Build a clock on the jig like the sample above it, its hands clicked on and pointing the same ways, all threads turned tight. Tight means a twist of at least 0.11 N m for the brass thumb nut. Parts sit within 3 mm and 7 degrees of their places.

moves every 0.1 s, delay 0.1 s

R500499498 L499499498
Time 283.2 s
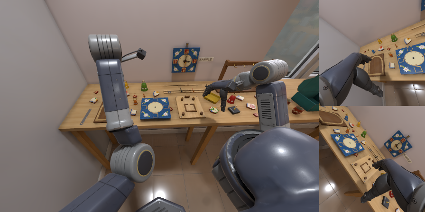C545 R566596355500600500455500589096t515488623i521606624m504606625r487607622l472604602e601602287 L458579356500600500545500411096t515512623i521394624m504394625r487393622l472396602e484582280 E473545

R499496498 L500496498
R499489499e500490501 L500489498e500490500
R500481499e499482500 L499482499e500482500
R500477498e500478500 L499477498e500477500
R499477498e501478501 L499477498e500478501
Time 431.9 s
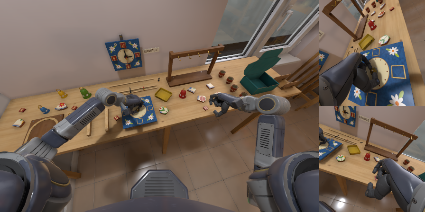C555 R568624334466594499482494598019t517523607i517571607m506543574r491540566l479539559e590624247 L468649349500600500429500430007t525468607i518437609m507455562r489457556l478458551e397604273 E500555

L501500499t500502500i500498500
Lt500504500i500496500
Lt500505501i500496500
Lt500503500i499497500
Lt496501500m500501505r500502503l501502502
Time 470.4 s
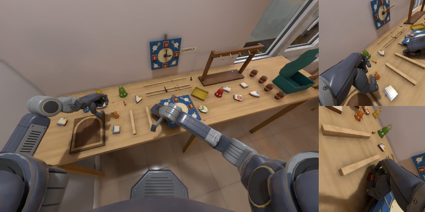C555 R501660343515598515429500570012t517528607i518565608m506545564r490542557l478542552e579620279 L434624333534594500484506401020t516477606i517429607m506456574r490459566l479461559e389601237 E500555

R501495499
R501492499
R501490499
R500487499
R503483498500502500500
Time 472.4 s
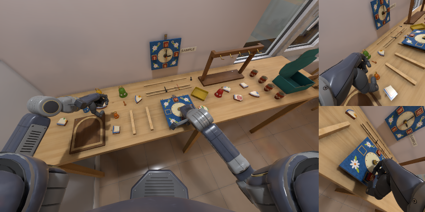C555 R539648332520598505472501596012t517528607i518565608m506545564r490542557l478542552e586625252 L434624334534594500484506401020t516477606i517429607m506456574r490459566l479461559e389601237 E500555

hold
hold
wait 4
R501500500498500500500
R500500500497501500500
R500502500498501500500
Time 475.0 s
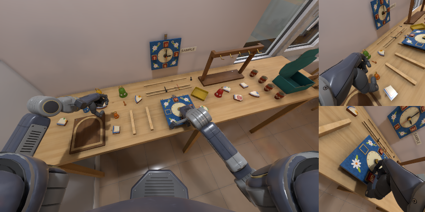C555 R539650333520598502473504596021t516522607i517571608m506544567r490540560l478540554e585626252 L434624334534594500484506401020t516477606i517429607m506456574r490459566l479461559e389601237 E500555

Ri500499500m500500505r500500504l501499504
hold
Rm500500502r500500502
R500499499l500500501 L494501501500500501500t500499500i500501500
R500497499 L483504504500500503500t500496499i500504499m500500497r500500497l500499498
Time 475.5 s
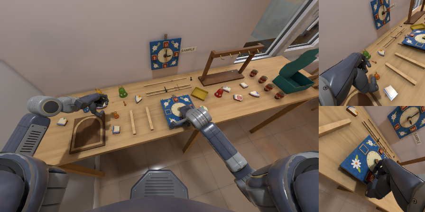C555 R539650333520598502473504596020t517523607i517571608m506544573r490540565l479539559e585626252 L434624334534594500484506401020t516477606i517429607m506456574r490459566l479461559e389601237 E500555

R501494499r500500501 L471508507501500506500t500499500i500501500m500500499r500501500l500500501
R501490499 L461510509501500507500m500500501l500500501
R505487499500500503500 L456511510500500508500m500500502e494491502
R514485499499501507500 L454512511500500509500e493490504
R525483500499502511500 L453512511501499509500e494492506
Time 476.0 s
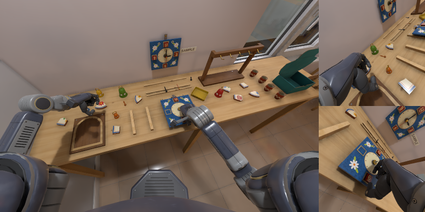C555 R539646333519598502473503596020t517523607i517571608m506544574r490540566l478539559e586625253 L417629338524597500484505401018t516476606i517430607m506456574r490460566l479461560e387598237 E500555

R532480501499503515500 L454513511501499509500e495494507
R536476501499503518500 L454512511501500509500e495493509
R537474501499503519500 L454512511501500509500e496494511
R537475501499503518500 L453512511501499509500e497495512
R535477501499503517500 L453513512501499509500e497495514
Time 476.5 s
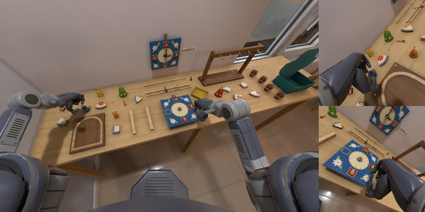C555 R557633334487599500479497598020t517523607i517571608m506544574r490540566l478539559e593622245 L387637345506600502484503401018t516476606i517430607m506456574r490460566l479461560e384594243 E500555

R530480500499503515500 L453513512501500510500e497495516
R524484500499502512500 L453512511501500510500e498495518
R515490500500501508500 L453512511501499510500e499495520
R506496499 L454513511501499510500e500496521
R501499499500500501500 L457514510501500510500e501497523
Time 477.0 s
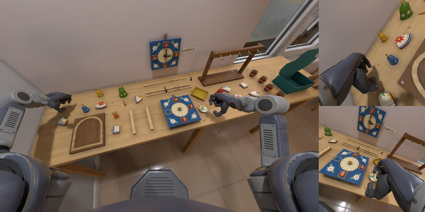C555 R569624334466594500483494598020t517523607i517571608m506544574r490540566l478539559e596620244 L360645352489599503484501401018t516476606i517430607m506456574r490460566l479461560e383591253 E500555

L463514509501500508500e502497523
L473514506500500505500
L485514503
L495511501
L500505499
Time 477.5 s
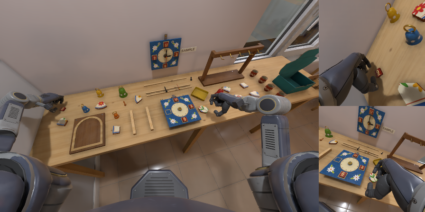C555 R569624334466594500483494598020t517523607i517571608m506544574r490540566l478539559e597620244 L344653356480598503484499401018t516476606i517430607m506456574r490460566l479461560e385591263 E500555

L501500499
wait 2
R501500499
hold
L501498499
L501497499
hold
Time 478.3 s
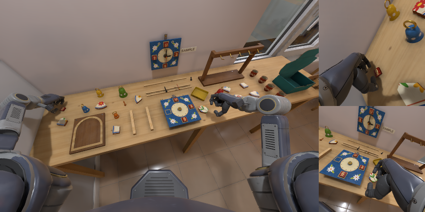C555 R569624334466594500483494598020t517523607i517571608m506544574r490540566l478539559e597620244 L344653356479598503484500401018t516476606i517430607m506456574r490460566l479461560e385591263 E500555

hold
hold
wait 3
L502506499501499500500
L503513499
L503514499
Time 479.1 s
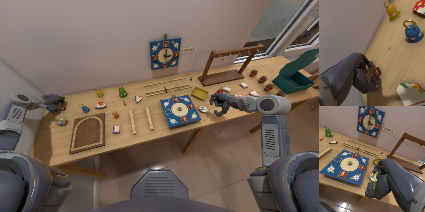C555 R569624334466594500483494598020t517523607i517571608m506544574r490540566l478539559e597620244 L344655356480598503485500401018t516476606i517430607m506456574r490460566l479461560e385592263 E500555

L502511499
L501506499
L500501499
hold
hold
Lt501496500i501504500
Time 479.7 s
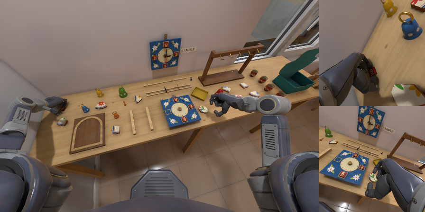C555 R569624334466594500483494598020t517523607i517571608m506544574r490540566l478539559e597620244 L345660356479598503485500401018t516476606i517430607m506456574r490460566l479461560e387594264 E500555

hold
Lt501496500i501504500
Lt500497500i500504500
Lt500502500i499500500
Lt500500499i500502499m500500499r500499499l500500499
Lt500498499i500503499m500500497r500500497l500500497
Li500504499l501500497
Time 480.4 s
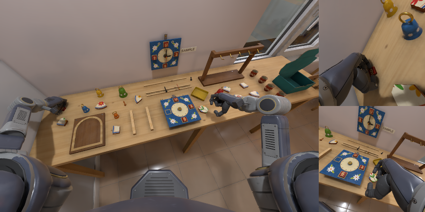C555 R569624334466594500483494598020t517523607i517571608m506544574r490540566l478539559e597620244 L345660356479598503485500401013t517474606i517435607m506456574r490460566l479461559e387594264 E500555

Lt500497499m500500497r500500497
Lt501497499i501504499m500500497r500500497l501499498
Lm500500497l500500498
Lt500497499m500500497r500500497l500500498
L501498499m500500497r500500497l500500498
